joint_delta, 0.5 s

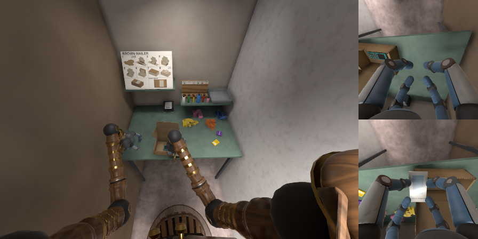R joints -53 5 30 111 -12 -103 -13, 576 -60 131, 26 -6 -96, 82 54 18, 58, tips 0 -40 178, 39 2 178, 3 38 177, -40 -3 177. L joints 7 11 3 105 15 -105 -61, 652 258 146, 21 -22 -95, -51 80 -30, 44, tips 0 32 179, 32 0 179, 0 -31 179, -32 0 179. Torso joints 530. Base. Head -8 47. Camera 114 -10 973, 67 -10 -74, -14 -99 0

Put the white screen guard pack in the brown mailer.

R517645526295463541472485t500504499i494497498m497493497r507503498 L500500500500500500500501t500501500i500500500m500500500r500500500 B500500500
